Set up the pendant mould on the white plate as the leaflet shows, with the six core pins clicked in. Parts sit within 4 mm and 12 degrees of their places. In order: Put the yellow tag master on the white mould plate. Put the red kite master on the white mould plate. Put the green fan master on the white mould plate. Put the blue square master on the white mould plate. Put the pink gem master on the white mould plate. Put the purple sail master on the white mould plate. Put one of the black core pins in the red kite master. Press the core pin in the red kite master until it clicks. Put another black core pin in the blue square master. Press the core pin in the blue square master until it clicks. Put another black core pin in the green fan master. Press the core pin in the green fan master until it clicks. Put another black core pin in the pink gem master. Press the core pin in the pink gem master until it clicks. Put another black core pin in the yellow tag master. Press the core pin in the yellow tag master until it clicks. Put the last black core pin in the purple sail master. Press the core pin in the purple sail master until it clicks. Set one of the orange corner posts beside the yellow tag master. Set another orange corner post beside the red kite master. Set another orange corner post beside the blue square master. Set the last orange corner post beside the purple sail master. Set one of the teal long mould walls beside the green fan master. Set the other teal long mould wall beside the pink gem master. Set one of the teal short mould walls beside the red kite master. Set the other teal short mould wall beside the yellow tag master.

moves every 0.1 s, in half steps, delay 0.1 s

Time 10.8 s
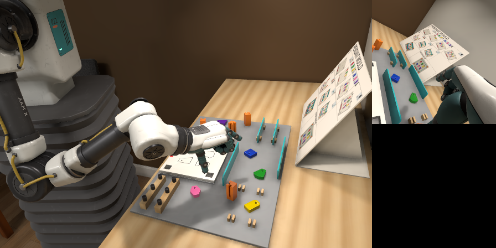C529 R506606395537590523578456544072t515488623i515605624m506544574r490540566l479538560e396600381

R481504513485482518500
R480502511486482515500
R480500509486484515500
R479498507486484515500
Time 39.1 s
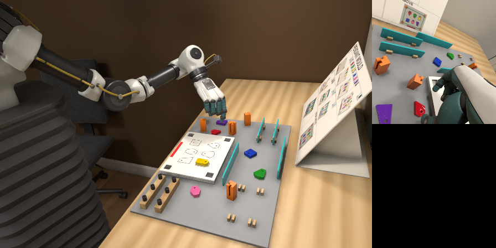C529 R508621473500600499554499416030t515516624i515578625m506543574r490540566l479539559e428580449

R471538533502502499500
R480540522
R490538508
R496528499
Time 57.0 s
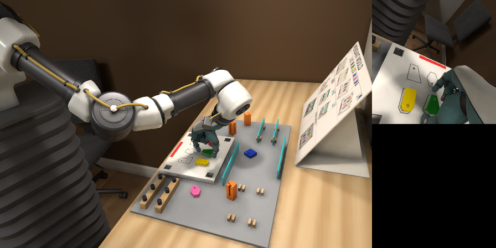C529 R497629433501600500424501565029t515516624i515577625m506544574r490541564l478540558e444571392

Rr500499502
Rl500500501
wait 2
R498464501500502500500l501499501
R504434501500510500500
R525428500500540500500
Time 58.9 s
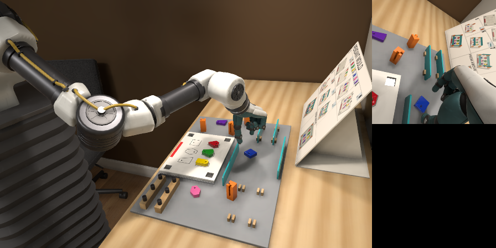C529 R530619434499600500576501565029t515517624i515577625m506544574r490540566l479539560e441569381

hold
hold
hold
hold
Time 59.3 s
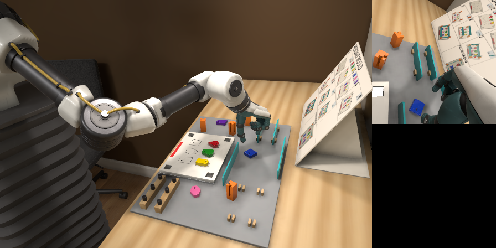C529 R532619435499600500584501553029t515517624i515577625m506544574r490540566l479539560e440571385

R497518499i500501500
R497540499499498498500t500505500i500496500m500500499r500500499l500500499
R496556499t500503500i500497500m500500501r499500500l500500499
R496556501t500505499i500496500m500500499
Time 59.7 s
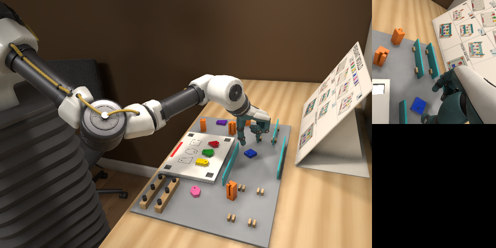C529 R532623434500600500584500554028t515517624i515576625m506544574r490540566l479539560e440573386

R496548501t500499500i500501500m500500501l500500501
R498536501t500499500i499500500
R498518501
hold
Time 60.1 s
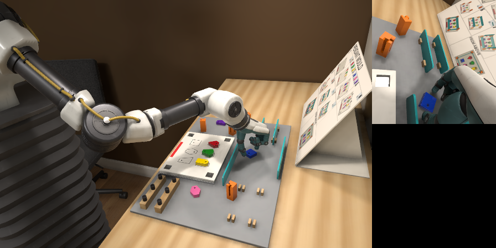C529 R532633434500600500584500554024t515520624i515574625m506543574r490540566l479539560e438577390

hold
hold
Rt500505500i500496500
hold
Ri500496500
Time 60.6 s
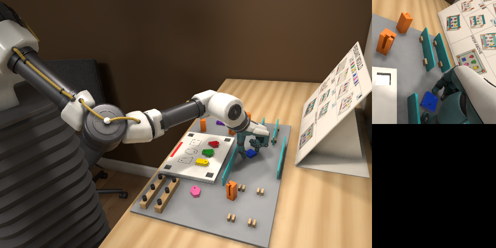C529 R532634434500600500584500554022t515522624i515573625m506543575r490540566l479539560e438577391

Rt500504500i500496500
Ri500496500
Rt500504500i500496500
Rt500504500i500501500
Rt500503499i500496499m500500499l500500499
Rt500507498i501491498m500500497r501500497l500500498
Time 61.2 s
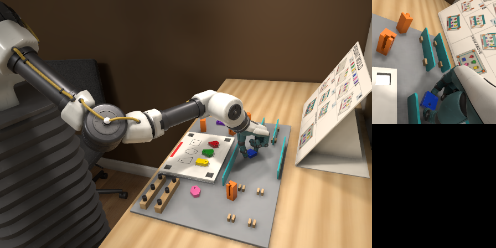C529 R532634434500600500584500554015t515527625i515570625m506543575r490540566l479539560e438577391

Rt501511497i502486497l501500497
R498482501i502488497m500500497r500500497
R498452501t501512497i502488497m500500497r500500497l501501497
R487426504500506500500m500500497r500500497
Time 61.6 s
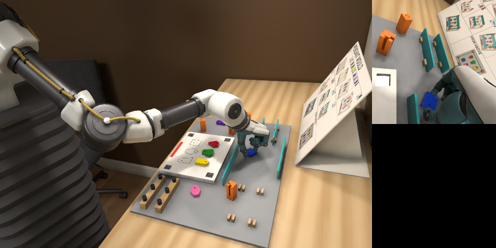C529 R532632434500600500584500554013t515527624i516567625m506543571r490540563l479539557e438577391

R470410510500516500500m500500497r500500497l501500498
R440428522501534502500m500500497r500500497l500500498
R415458535500552500500
R393488545500564500500m500500497r500501497l500500498
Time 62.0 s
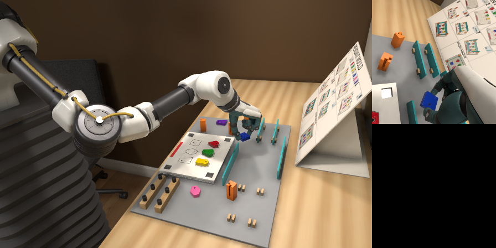C529 R525618437500600500591500541013t515527624i516567625m506544567r490540559l479540554e437573382

R388498548500570500500
R386498549501572502500m500500497l500501498
R386498549501574502500
R396508543499566503500t502512497m500501498r499501499
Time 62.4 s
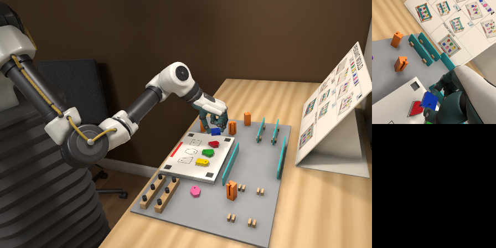C529 R503617446501600501600500494013t515527624i516567625m506544564r490541557l479540552e423588390

R417530536498552501500
R445548525498534501500
R472552511m500501500r500502499l500501499
R491538503499504503500
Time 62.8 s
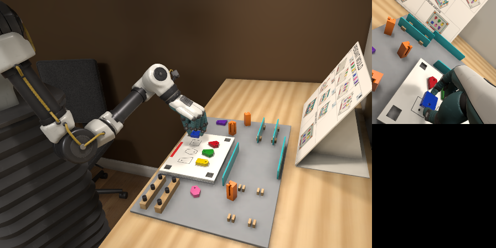C529 R489624452501600500593499463014t516527624i516567625m506545563r490541556l478541551e407599410

R498520501
hold
hold
hold
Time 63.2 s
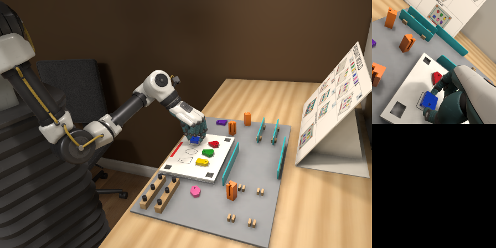C529 R489628452500600500593500463014t516527624i516567625m506545563r490543556l478542550e405599411

R496502501
R496508501500498500500
R496508501
hold
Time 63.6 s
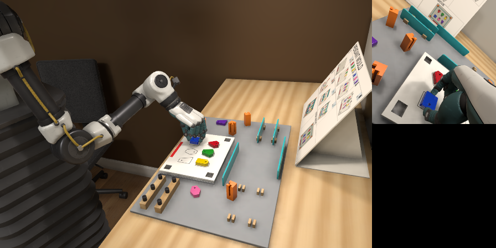C529 R488629452500600500593500463014t516527624i516567625m506545563r490543556l478542550e405600411

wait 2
Rt500506499i500494499
Rt500499500i500499500
Rt500498500i500502500
Rt500496500i500504500
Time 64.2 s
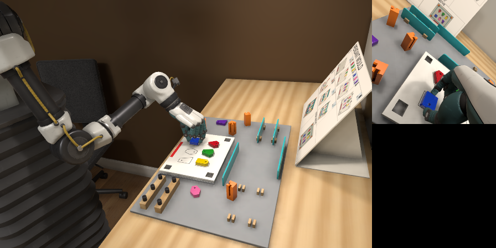C529 R488629452500600500593500463015t516526624i515568625m506545563r490543556l478542550e404600411

Rt500494500i500506500m500499503r500499502l500499501
Rm500499506r500496503l501498505
Rr500499505l500499504
Rm500500506r500499504l501498504
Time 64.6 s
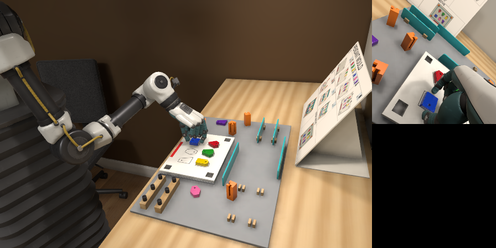C529 R488629452500600500593500463023t516521624i515573625m506544566r490541557l478541552e404600411

Rm500500505r500501505l501499504
Rm500499505l501499504
Rr500501503
Rt499500500r500500502
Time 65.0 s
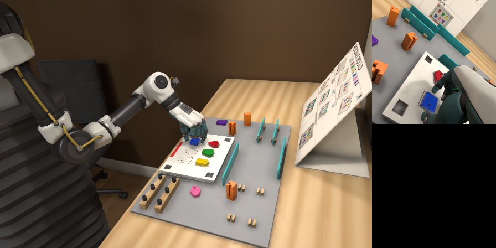C529 R488629452500600500593500463025t516519624i515574625m506544573r490541563l479539558e404600411

Rl500500501
Rr500499501
Rr500499501
R500498500
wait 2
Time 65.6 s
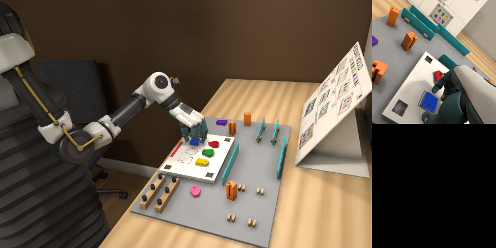C529 R488629452500600500593500463025t515519624i515574625m506543574r490540566l479539559e404600411

hold
R499466503
R506438500500494500500
R542432486501470497500
R578450469499442498500
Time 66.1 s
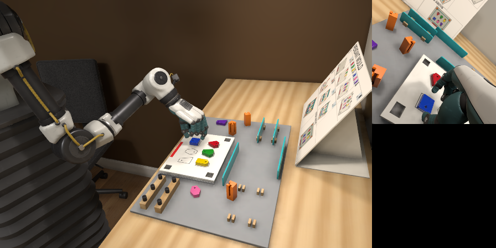C529 R489624452500600500594500465025t515519624i515574625m506543574r490540566l479539559e406599411

R600470458500418500500
R599488454500410500500
R588496454500408500500
R571496455502410499500
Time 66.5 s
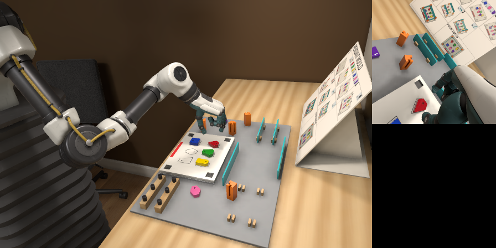C529 R506618445500600499599500512025t515519624i515574625m506543574r490540566l479539559e424586387

R554494459502418499500
R542494461502426499500
R532496464502434499500
R523498463502434499500
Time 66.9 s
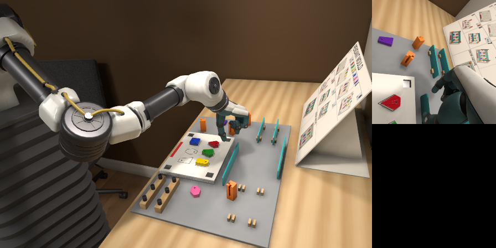C529 R518618436500600499577501564025t515519624i515574625m506543574r490540566l479539559e437565371

R517498463502434499500
R510498461502434499500
R499496460500430500500
R490498457499424498500
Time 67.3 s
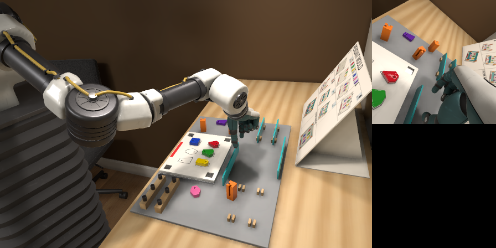C529 R523618429500600500542500591025t515519624i515574625m506543574r490540566l479539559e443558372

R478498453500414500500
R465498446500408500500
R447498444500404500500
R433498440500404500500
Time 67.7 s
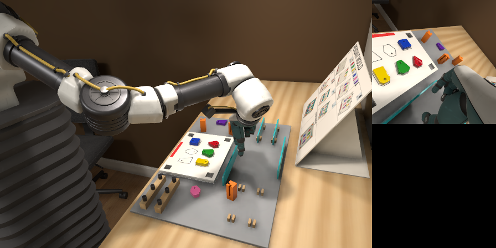C529 R520618419501600500488500599025t515519624i515574625m506543574r490540566l479539559e448557380

R419500436498404501500
R409498436498404501500
R401498436497410499500
R400498441497420499500
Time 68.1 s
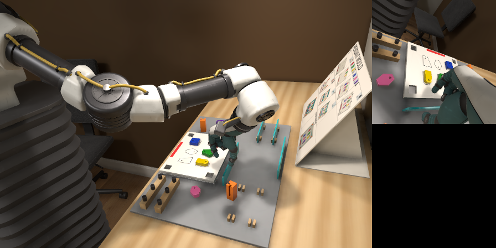C529 R506619407501600501430500572025t515519624i515574625m506543574r490540566l479539559e448556379

R412498452498434501500
R429498465499450503500
R454498482499470503500
R477498493
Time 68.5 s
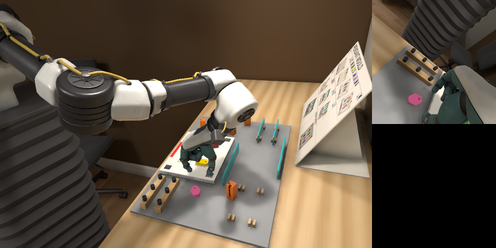C529 R489619397501600501406501533025t515519624i515574625m506543574r490540566l479539559e444546365

hold
hold
hold
hold
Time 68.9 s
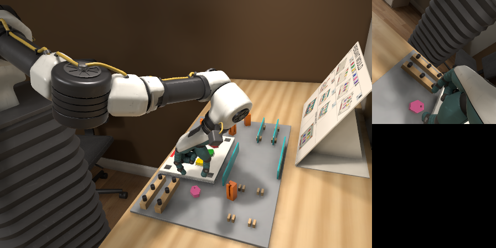C529 R487619396500600501404500528025t515519624i515574625m506543574r490540566l479539559e444544363

hold
R496494499
hold
R496496501
hold
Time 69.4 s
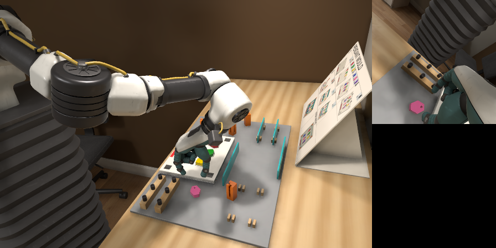C529 R487619396500600501404500528025t515519624i515574625m506543574r490540566l479539559e444543363

hold
R498516501t500501500i499499500
R500538500t501504500i500496500
R498554501497500499500t500501500i499500500
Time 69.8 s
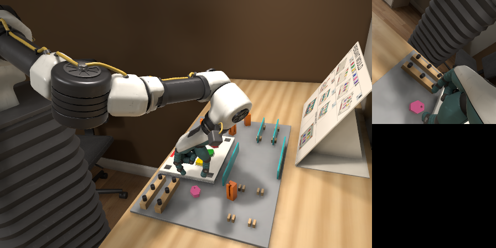C529 R487620396500600500404500528024t515519624i515574625m506543574r490540566l479539559e443545364

R498554501497500499500i500499500
R496548501i500501500
R497536503
R499518503
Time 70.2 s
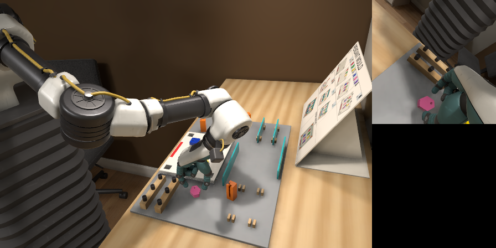C529 R487631396500600500404500528022t515521624i515573625m506543574r490540566l479539559e441558369

R498504501
hold
hold
hold
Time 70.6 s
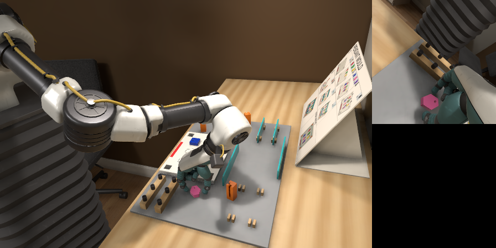C529 R487634396500600500404500528023t515520624i515573625m506543574r490540566l479539559e440561371

hold
hold
R499496503
hold
hold
R498496501
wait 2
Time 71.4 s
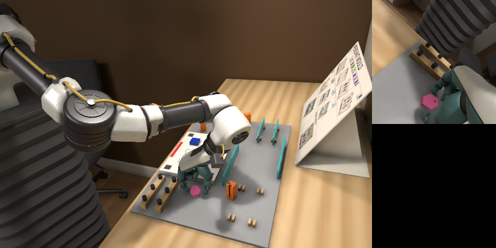C529 R487634396500600500404500528023t515520624i515573625m506543574r490540566l479539559e440561371

Rt500505500i500495500
hold
Rt500505500i500495500
Rt500504500i500495500
Rt500504500i500495500
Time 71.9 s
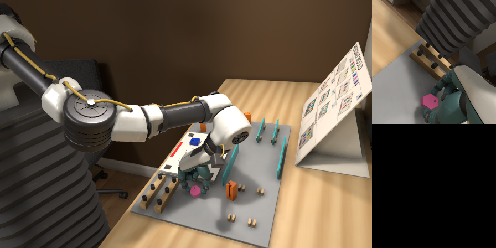C529 R487634396500600500404501528015t515526624i515568626m506543574r490540566l479539559e440561371

Rt500504500i500495500
Rt500502499i500497499
Rt501507498i501492498m500500498r500500498l500500498
Rt501512497i502488496m500500497r500500497l501500497
Rt501513497m500500497
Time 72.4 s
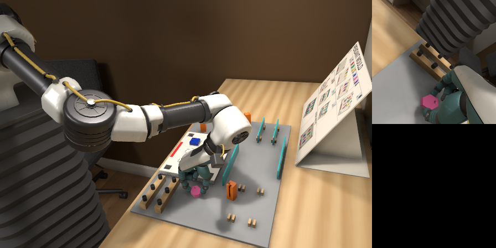C529 R487634396500600500404501528013t515527624i515566625m506543574r490540565l479539559e440561371

R498480501t501513497i502487497m500500497r500500497l501501497
R498448501i501488497m500500497r500500497
R496420514500504500500m500500497l500500498
R489410537500510500500m500500497r500500497l500500498
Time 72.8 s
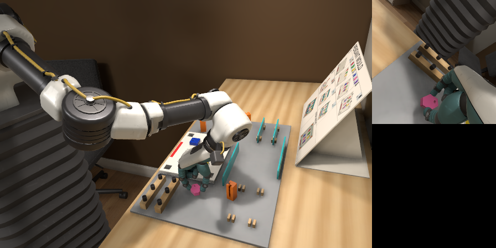C529 R487630396501600500404501528012t515528624i516565626m506543570r490540561l479540555e441557369

R481430570500524500500
R475462601500540500500m500500497r500501497l500501498
R471488622503556501500
R472498630503568501500
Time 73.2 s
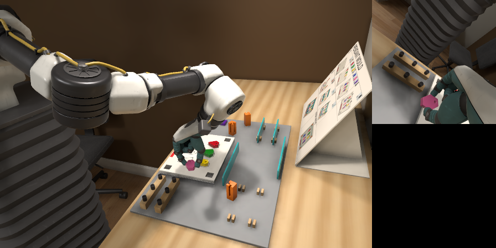C529 R485617408501600499409501542012t515528624i515565625m507543566r491540559l479540553e444543363

R473500627502578499500m500501498r499501499l500501499
R473502621502586499500
R476500609501588497500
R479500594502582499500m500501499r500501499l500501499
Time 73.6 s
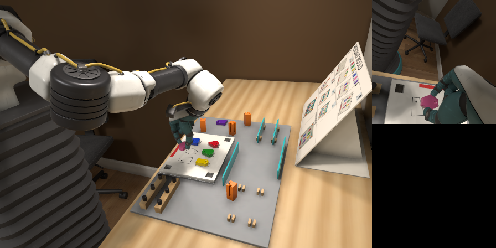C529 R479618432500600499440501580012t515528624i515565625m507544564r490541557l478541552e443543362

R483500582502574499500
R485500575502572499500
R486500570501570497500
R487500568503570497500
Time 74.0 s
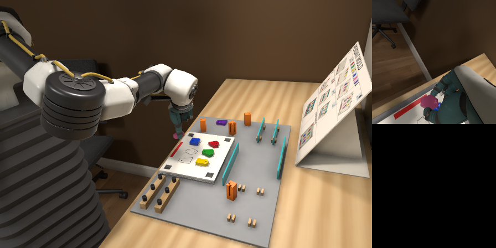C529 R475618448499600498488502599013t515528624i515565625m507545563r490542556l478542551e439550361

R488500563503568497500
R489498561501568497500
R491498554499564498500
R492498545499554498500
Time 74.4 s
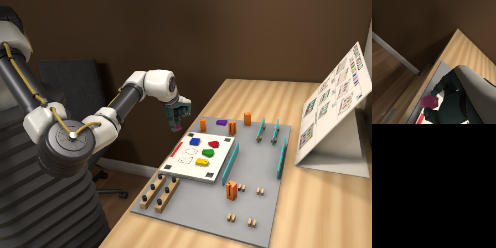C529 R473618460500600500534500594013t515528624i515565625m507545563r490542556l478542551e423578371

R492498532497540499500
hold
hold
R501500502
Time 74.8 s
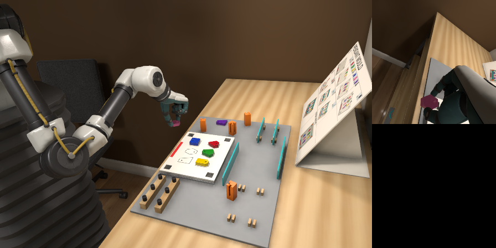C529 R472618467500600500559500581013t515528624i515565625m507545563r490542556l478542551e410594388

hold
hold
hold
hold
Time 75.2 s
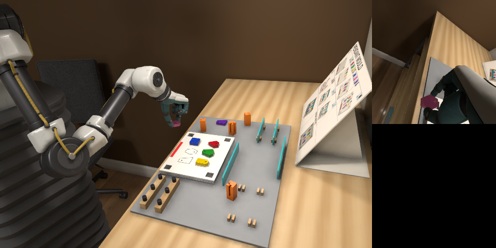C529 R472618467500600499559500581013t515528624i515565625m507545563r490542556l478542551e409594389

hold
hold
R499498503500502500500
R499498503
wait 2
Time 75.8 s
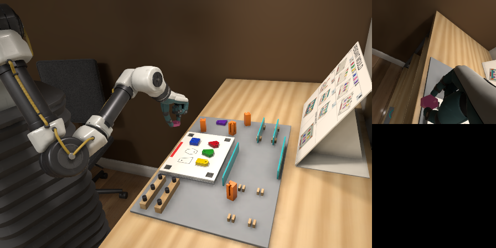C529 R472618467500600500559500580013t515528624i515565625m507545563r490542556l478542551e409594390

B501499497
B503494484
B507486466
Rt500513496r500501500 B509480451
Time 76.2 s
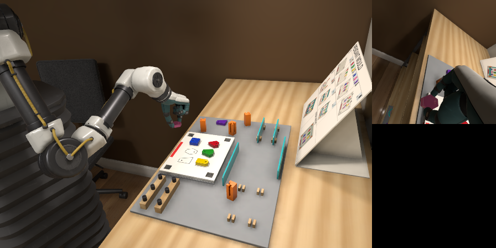C529 R474618463500600499562500579013t515528624i515565625m507545563r490542556l478542551e409594388

B510477446
B509480452
B507486468
hold
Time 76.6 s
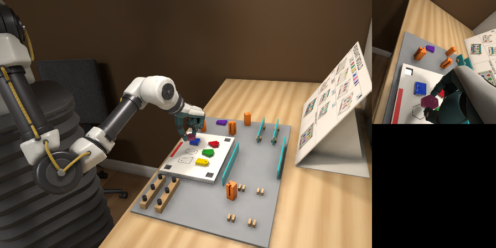C529 R486619441499600500572501569012t514528624i515565625m507545563r490543556l478542551e410594376

hold
hold
hold
hold
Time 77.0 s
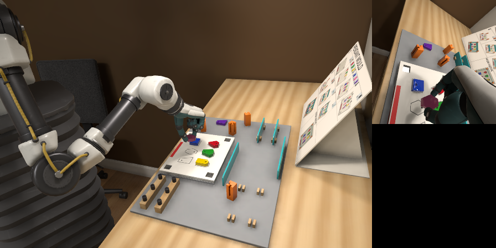C529 R485618441500600499573500568012t514528624i515565625m507545563r490543556l478542551e409595376

hold
hold
hold
hold
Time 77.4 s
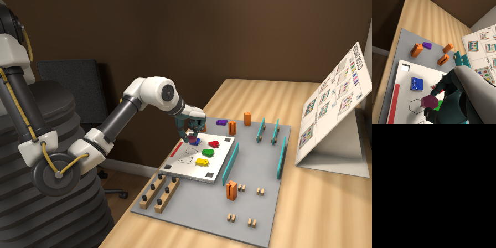C529 R486619440500600500573500568012t514528624i515565625m507545563r490543556l478542551e410594375

hold
hold
R496518501
R494540502
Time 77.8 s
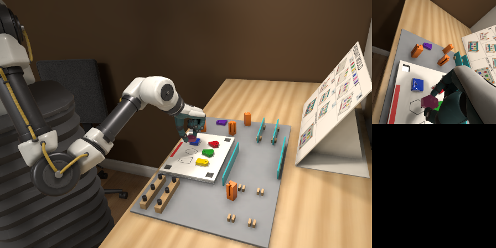C529 R485618440500600500573500568012t514528624i515565625m507545563r490543556l478542551e410594375

R492548503
R495538504
R499520503
hold
